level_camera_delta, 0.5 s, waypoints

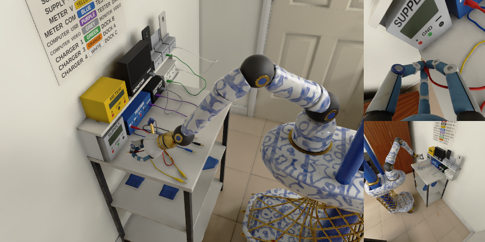R -223 855 772, -79 56 24, 59 80 10, 4, tips 0 -8 145, 9 6 145, -10 5 145. Base. Camera 1749, -3 67 74, 100 4 0

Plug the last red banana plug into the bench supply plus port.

R452530520483531525496t500512493i482490488m519491488
